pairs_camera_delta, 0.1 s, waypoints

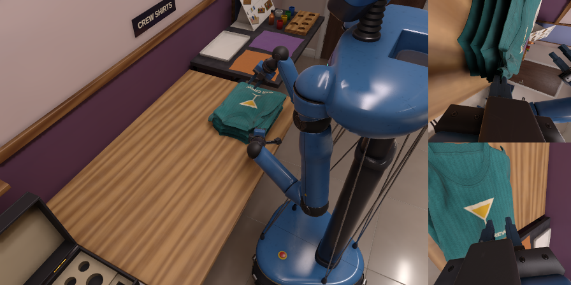R 195 -293 1623, -45 45 77, -76 -64 -7, 26. L 223 -52 1555, 22 -37 90, 5 -92 -39, 3. Base. Camera 1144, -3 -71 -70

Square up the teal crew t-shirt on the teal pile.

R: position x=+0 y=+0 z=+0 rotation rx=+0.0 ry=-0.3 rz=-0.2 | L: position x=-9 y=-2 z=+3 rotation rx=+0.1 ry=+1.0 rz=+1.0 grip=-2 | base forward=+0 left=+0 turn_left=+0.0
